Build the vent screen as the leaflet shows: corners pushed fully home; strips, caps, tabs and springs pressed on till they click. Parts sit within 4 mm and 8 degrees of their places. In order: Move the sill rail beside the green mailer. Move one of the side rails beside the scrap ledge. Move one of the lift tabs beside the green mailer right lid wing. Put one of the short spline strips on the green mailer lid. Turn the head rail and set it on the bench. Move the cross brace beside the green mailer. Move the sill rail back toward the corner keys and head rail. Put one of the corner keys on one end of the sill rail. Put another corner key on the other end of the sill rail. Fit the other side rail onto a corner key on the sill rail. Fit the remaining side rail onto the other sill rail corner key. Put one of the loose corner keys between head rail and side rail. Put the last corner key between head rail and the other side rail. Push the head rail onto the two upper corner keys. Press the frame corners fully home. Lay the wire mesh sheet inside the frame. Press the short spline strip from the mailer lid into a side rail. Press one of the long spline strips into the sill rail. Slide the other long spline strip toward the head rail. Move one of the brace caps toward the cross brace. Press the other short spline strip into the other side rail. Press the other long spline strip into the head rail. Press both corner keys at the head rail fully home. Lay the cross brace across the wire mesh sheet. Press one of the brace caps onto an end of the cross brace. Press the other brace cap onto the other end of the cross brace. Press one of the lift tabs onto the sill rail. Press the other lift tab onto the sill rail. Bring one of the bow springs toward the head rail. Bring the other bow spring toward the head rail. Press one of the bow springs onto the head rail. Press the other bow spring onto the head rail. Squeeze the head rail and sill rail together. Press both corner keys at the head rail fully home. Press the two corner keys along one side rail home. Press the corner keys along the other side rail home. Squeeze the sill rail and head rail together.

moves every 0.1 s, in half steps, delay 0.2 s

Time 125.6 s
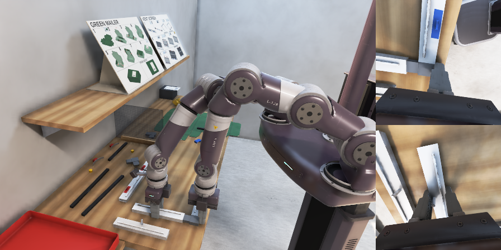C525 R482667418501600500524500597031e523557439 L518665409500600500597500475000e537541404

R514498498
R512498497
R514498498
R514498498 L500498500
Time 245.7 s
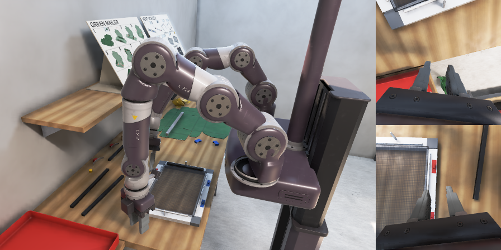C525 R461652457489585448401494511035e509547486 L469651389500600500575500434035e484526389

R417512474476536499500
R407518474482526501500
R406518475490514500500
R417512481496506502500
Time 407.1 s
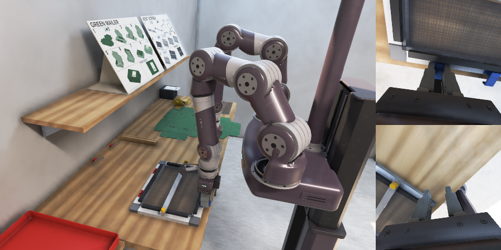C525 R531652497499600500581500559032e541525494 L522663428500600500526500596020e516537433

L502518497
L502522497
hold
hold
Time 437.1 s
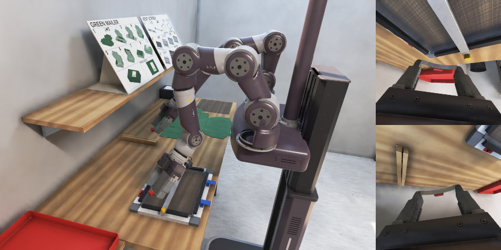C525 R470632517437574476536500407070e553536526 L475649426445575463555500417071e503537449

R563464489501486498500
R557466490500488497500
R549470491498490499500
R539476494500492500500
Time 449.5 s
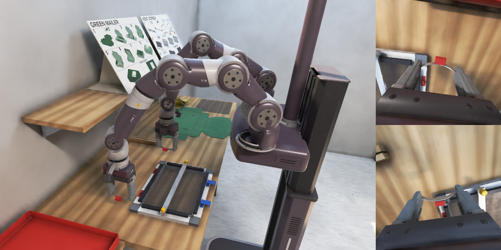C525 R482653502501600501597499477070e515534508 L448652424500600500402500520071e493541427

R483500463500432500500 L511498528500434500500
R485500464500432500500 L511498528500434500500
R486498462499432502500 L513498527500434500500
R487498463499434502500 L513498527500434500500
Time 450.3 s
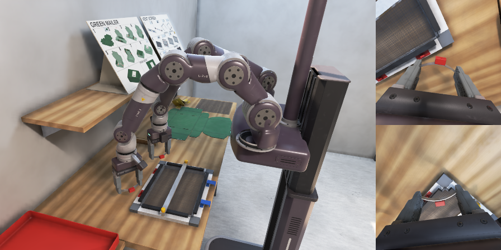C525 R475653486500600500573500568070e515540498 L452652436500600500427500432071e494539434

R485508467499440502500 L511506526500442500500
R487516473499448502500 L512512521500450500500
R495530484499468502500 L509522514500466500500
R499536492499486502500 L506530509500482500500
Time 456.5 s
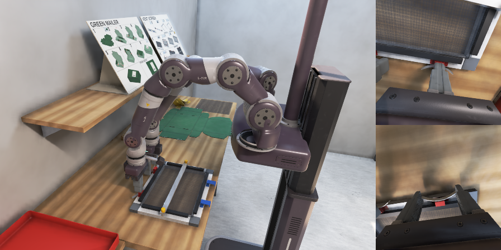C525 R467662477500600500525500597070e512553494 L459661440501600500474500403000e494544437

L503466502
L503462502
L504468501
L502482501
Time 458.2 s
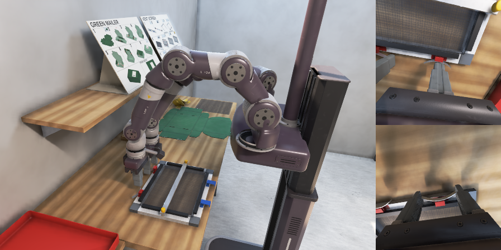C525 R467663477500600500525500597070e512554494 L459654440500600500474500403000e496538437

R503506502
hold
hold
hold
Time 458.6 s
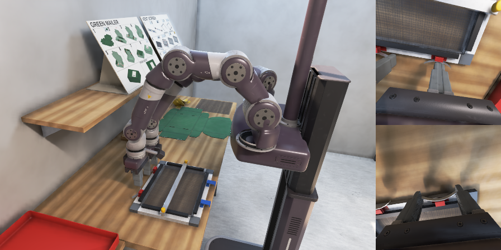C525 R467664477500600500525500597071e512555494 L459654440500600500474500403000e496538437

R502498501
hold
R502498501500500500511
hold
hold
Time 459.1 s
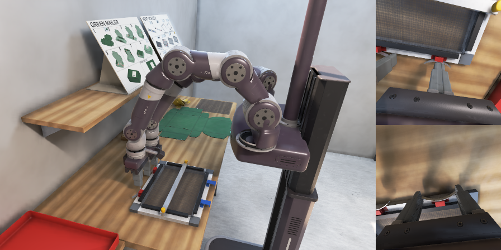C525 R467664477500600500525500597081e512555494 L459654440500600500474500403000e496538437

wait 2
R503490502
R503482502
R502480501
R503484500500500500460
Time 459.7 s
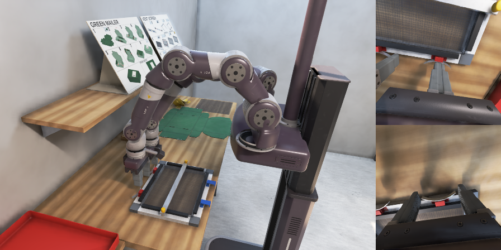C525 R467663477500600500525500597081e512554494 L459654440500600500474500403000e496538437

R507490500500500500460
R511496498500500500460
R514498498499500502460
R514498498499500502460
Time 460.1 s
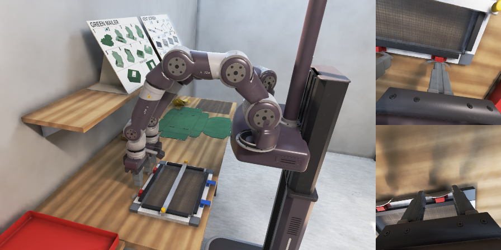C525 R468661477500600500525500597041e512552494 L459654440500600500474500403000e496538437

R513498500500500500489
R513498500
R510502500
R504506501
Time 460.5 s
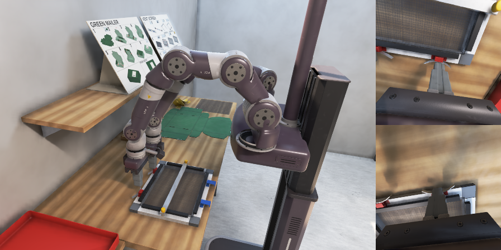C525 R470661477500600500525500597000e513550493 L459654440500600500474500403000e496538437

hold
R502502501
R503504502
R503508502
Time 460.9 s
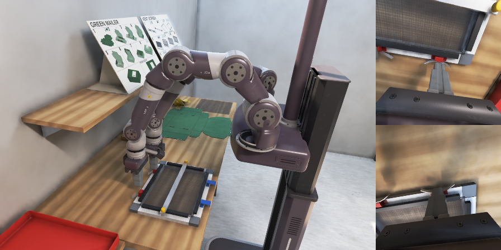C525 R470662476500600500525500597000e513551493 L459654440500600500474500403000e496538437

R503512502
R503516502
R503520502
R503524502
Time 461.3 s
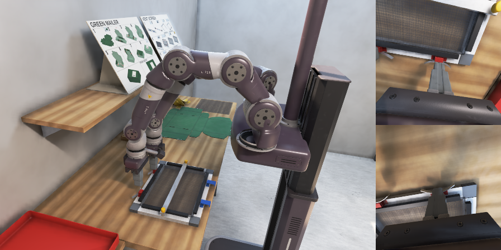C525 R470662476500600500525500597000e513552493 L459653440500600500474500403000e496538437

hold
hold
R503516502
R503510502
R503504502
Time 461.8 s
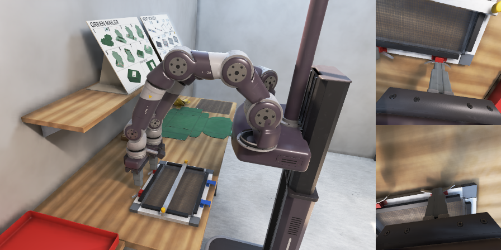C525 R470662476500600500525500597000e513552493 L459653440500600500474500403000e496538437

R502496501
R502482501
R503468502
R503462502499500502500
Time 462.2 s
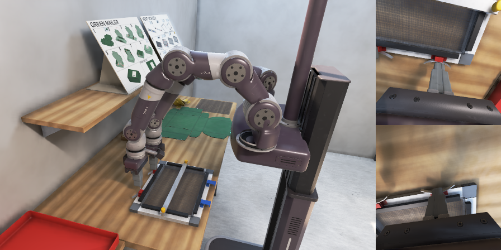C525 R470662476500600500525500597000e513551493 L459654440500600500474500403000e496538437

R504468501
R502482501
R502494501
hold
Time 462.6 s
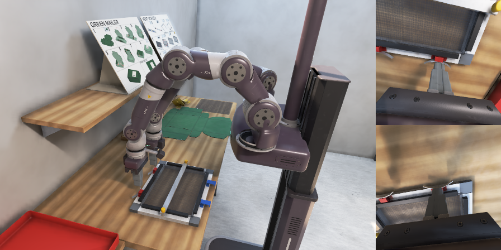C525 R471655476500600500525501597000e514546494 L459653440500600500474500403000e496538437

hold
R503488502
R503478502
R502482501
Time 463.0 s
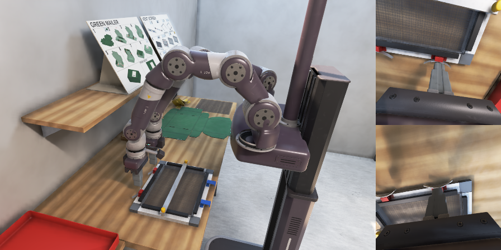C525 R470655477500600500525500597000e514545494 L459654440500600500474500403000e496538437

hold
hold
B500501499
B497506493
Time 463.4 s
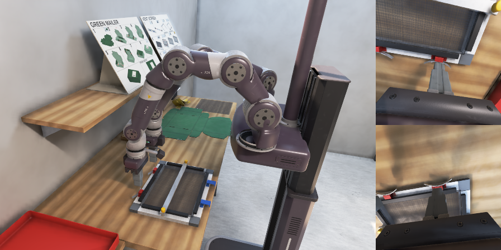C525 R470653477500600500525500597000e515544494 L459654440500600500474500403000e496538437

B493517482
B487530468
B483541456
B480550447
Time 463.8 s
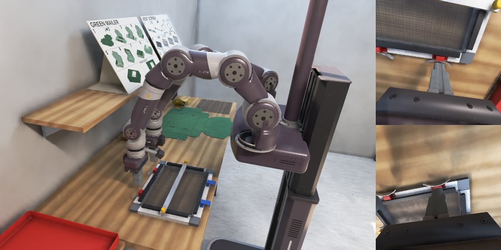C525 R471653477500600499530501595000e517544491 L459653441500600499469499405000e496537434

B478557441
B476561436
R500500500 B476561435
B478558438
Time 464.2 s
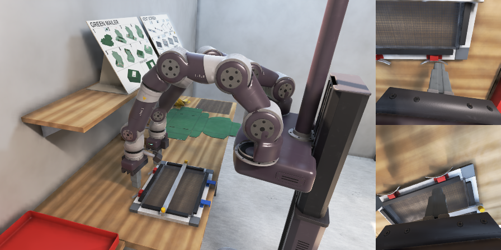C525 R476652470500600500545500589000e523544478 L457653437500600500454500411000e493538426

B480553444
B482545452
B485535462
B490523475
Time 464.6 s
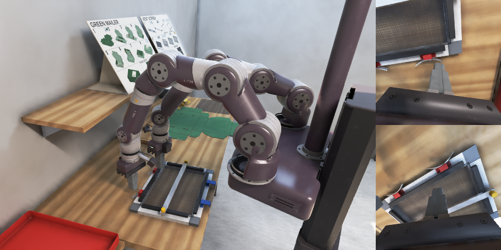C525 R479653464500600500559500581000e527544465 L455654435500600500440500420000e488538419

B496511488
hold
hold
hold
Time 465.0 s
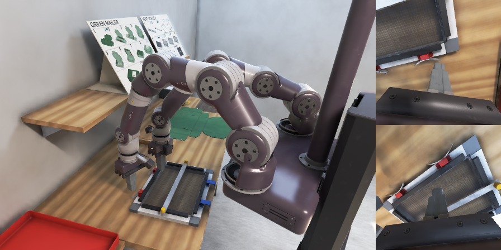C525 R479653464500600500563500578000e527544461 L454654435500600500436500423000e487538417

hold
hold
hold
hold
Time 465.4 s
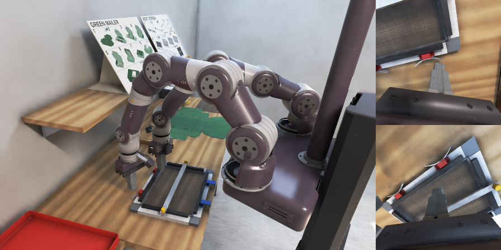C525 R479653463500600500563500578000e527544461 L454654435500600500436500423000e487538417

hold
R531498488500494500534 L503498500500500500534
R562498474500486500500 L503498500
R591498461500480500500
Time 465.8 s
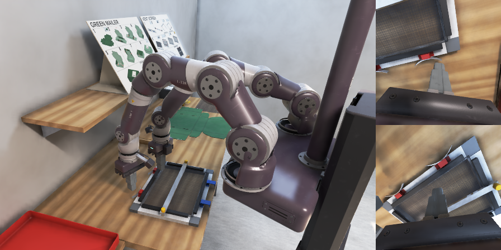C525 R481653463500600500562500579016e528543461 L454654435500600500436500423013e487538417

R610500452500476500500 L505496504500498500500
R618500451500472500500 L509494524500488500500
R621500450501472498500 L515494551499476502500
R621500450501472498500 L522496578499462502500
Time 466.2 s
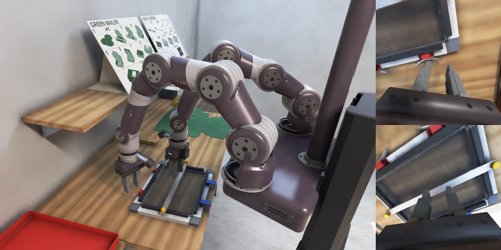C525 R502653453499600500548501588034e533532455 L455653436500600500439500421034e487538418

R617502452500474497500 L525500593500454500500
R606512457498476499500 L525508591502456501500
R586524464498480499500 L521518575502464501500
R553538479501488498500 L514530545502478501500
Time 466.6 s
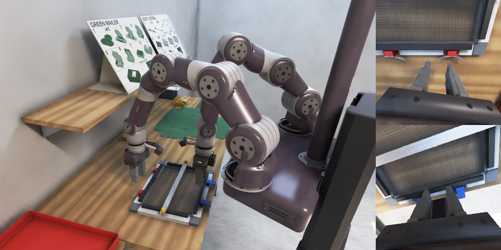C525 R527654443499600500529500596034e538528446 L460654456500600499467499405034e491541428

R522542491 L507534518503490500500
R504528498 L503524502
R501510498 L500508500
L503500500500500500500
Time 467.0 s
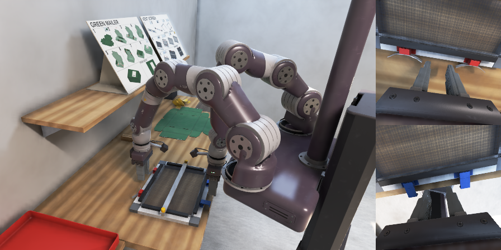C525 R532661441500600500526499597034e536534441 L461660460500600500474500403034e491547432

hold
hold
R502506501 L500506500
R502516501 L500514500
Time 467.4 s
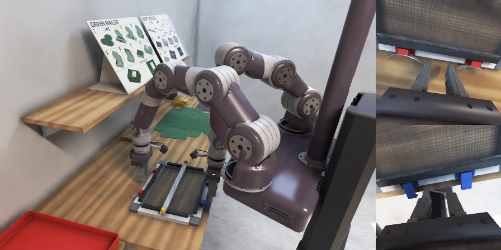C525 R532661441500600500526500597034e535534441 L461660460500600500474500403034e491547432

R502522501 L500520500
R502522501 L500520500
R502518501 L500516500
R502514501 L502512501
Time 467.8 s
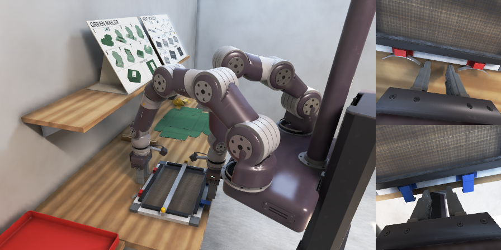C525 R531665441500600500526500597034e534538441 L460664460500600500474500403034e490551433

R502506501 L503506500
hold
hold
hold
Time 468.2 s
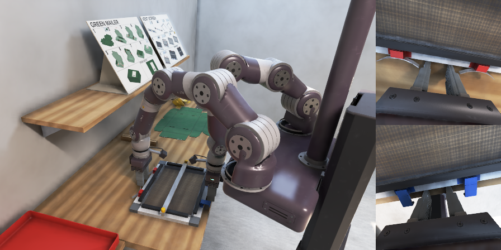C525 R531667441500600500526500597034e533540441 L460666460500600500474500403034e490552433

R497498500 L506498499
R493498502 L510498497
R490500503 L512498497
R493500502 L514498498
R492498501499498502500 L514498498
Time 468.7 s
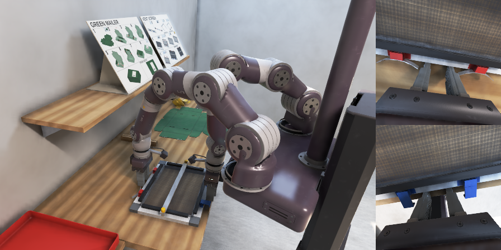C525 R530667442500600500526500597034e533540442 L461666459500600500474500403034e490552433

R488498503 L516498495
L518500493498502499500
hold
R486498499499502504500
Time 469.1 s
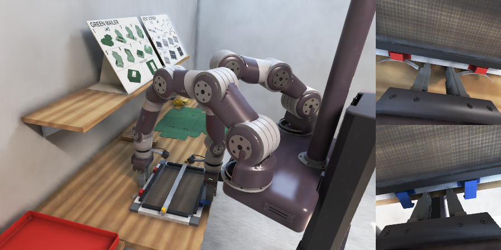C525 R530668442502600500525500597034e532540443 L461665460498600501474501403034e491551433

hold
hold
R483498500 L519500491
R482498501 L522500491
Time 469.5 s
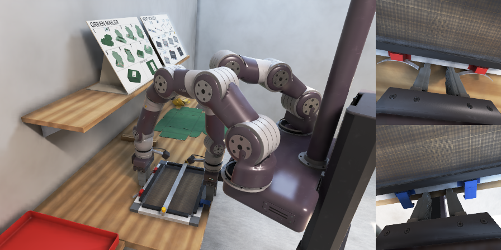C525 R530668442502600500525500597034e532540443 L461666460498600501474501403034e491551433

R479498502 L524502491
R476498502 L526504489
hold
hold
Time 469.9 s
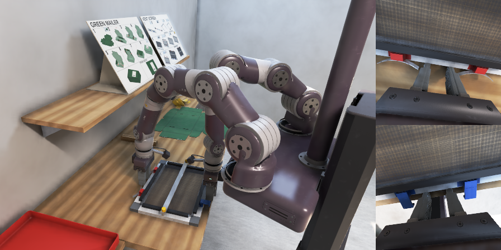C525 R530667442503600500525499597034e532540443 L462665460497600502474501403034e492550433

R474498501 L527504487
hold
R472498501 L530506487496500492500
L530506487
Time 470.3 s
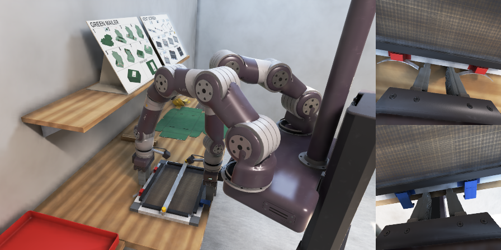C525 R530667442503600500525499597034e532540443 L462665460496600502474501403034e492550433

hold
hold
R478498499 L522506487
R485498497 L516506489
R491498496 L512504491
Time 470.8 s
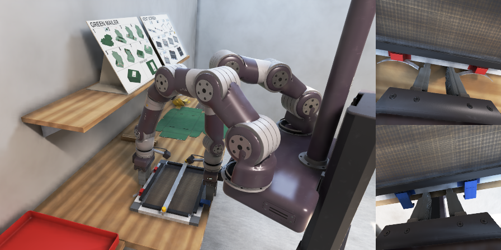C525 R530667443503600500525499597034e532540443 L462665460495600502474501403034e492550433

R495494494 L508500493
R502480494 L501484496
R506466495 L494470498
R510462497 L493460502
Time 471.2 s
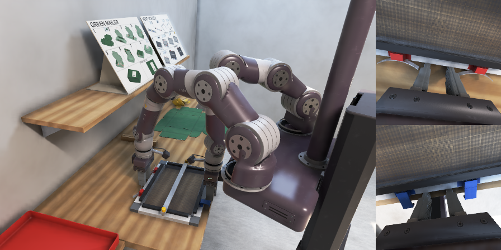C525 R530667442501600500525500597034e533539442 L462665460499600501474500403034e491550433

R508468499 L499466502
R504480501 L500478500
L500492500
R503498500
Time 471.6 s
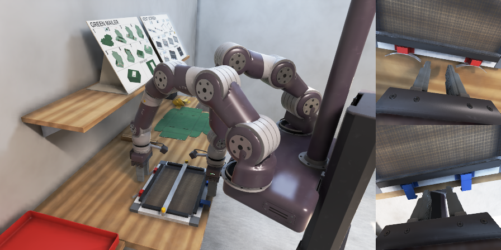C525 R531660441500600500526501597034e536533442 L460659460500600500474500403034e491546432

hold
hold
hold
R498476506500508500500 L501478488
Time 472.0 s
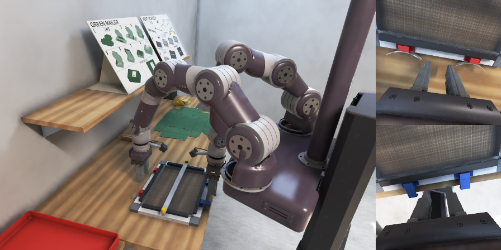C525 R531660441500600500526500597034e536533442 L460658460500600500474500403034e491546432

R489456514500520500466 L501462471500500500466
R477460528500542500500 L501466438
R470478540500560500500 L499484407
R464492545500570500500 L499494390
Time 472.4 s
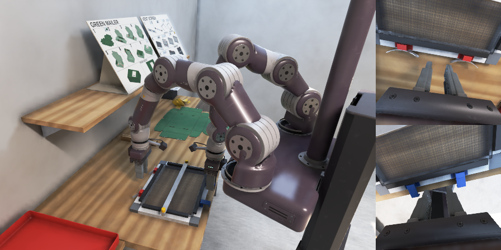C525 R529654444500600500540500592004e538527446 L460653453500600500474500403000e492540427

R460498547500572500500 L497498386
R463500547500572500500 L499498387
R461498546502572501500 L499500390
R463498547502572501500 L500508403
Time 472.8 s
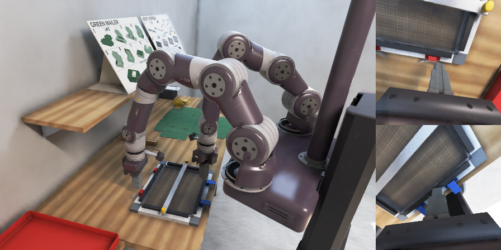C525 R520653454500600500580500560000e537528454 L459653431500600501474501403000e488535414

R464498548500572500500 L501518421
R462498549500572500500 L501530451
R462498549500572500500 L503536480
R463498547502570501500 L502526497
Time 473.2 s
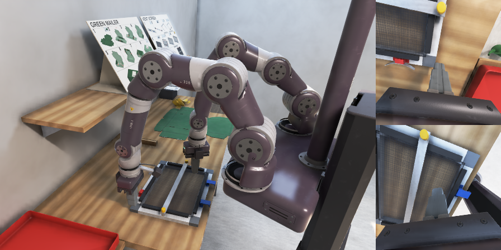C525 R512653463500600500599500512000e535530462 L458657414500600501474500403000e485536405

R464498545502570501500 L502508501500498500500
R463498547500572503500
R464498545499572502500
R463498547500572500500
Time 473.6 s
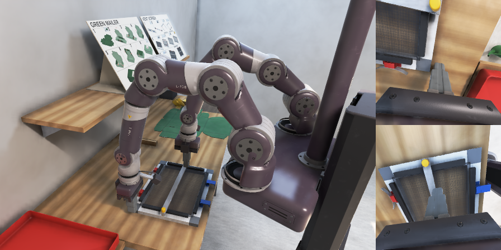C525 R504653473500600500593500462000e534533468 L458660414500600500475500403000e483539405

R463498547500572500500
R461498546500572500500
R463498547499572502500
R463498547500572503500
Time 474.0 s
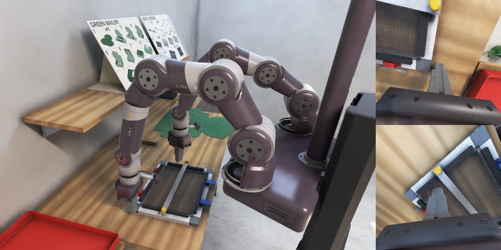C525 R495653483501600500561500421000e533537474 L458660414500600500475500403000e483539405

R463498547502572501500
R461500546500572500500
R462502544499570502500
R466510542499564502500
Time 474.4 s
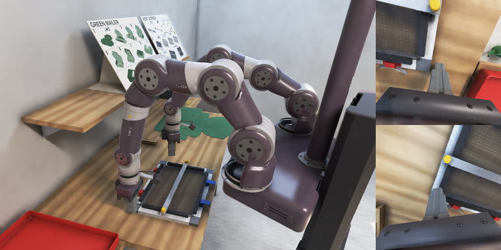C525 R486653494501600500508500400000e531543479 L458660414500600500475500403000e483539405

R473520537502554501500
R485534521502534501500
R494542508
R502530501499502502500
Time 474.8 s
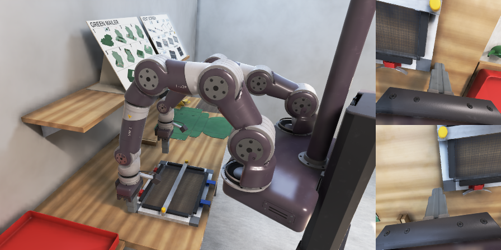C525 R481657500501600500476500403000e529552483 L458660414500600500475500403000e483539405

hold
R503498500
hold
hold
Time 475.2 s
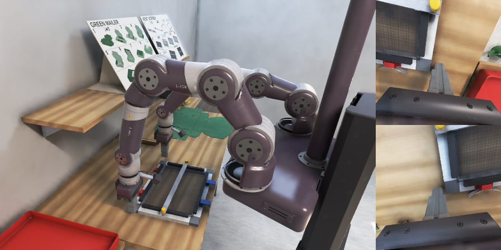C525 R481662500500600499475499403000e529556483 L458660414500600500475500403000e483539405

L503498500
R503502500 L502502501
R503510500 L500510503499502502500
R504516498 L499518504
R504520498 L498522506500502500500
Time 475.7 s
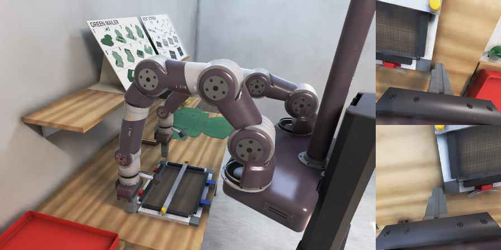C525 R481662500500600500475500403000e528557483 L458661414500600500474500403000e483540405

R504520498 L498518506
R504516498502502501500 L499514504
R504508498 L500508503
R504502498500500500500
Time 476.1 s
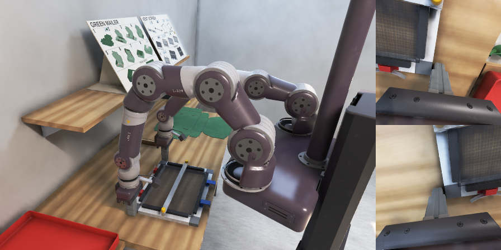C525 R481667499500600500475500403000e528560483 L457666415500600500473500404000e481544407

hold
hold
hold
R500498497 L502498504
R500498493 L504498508
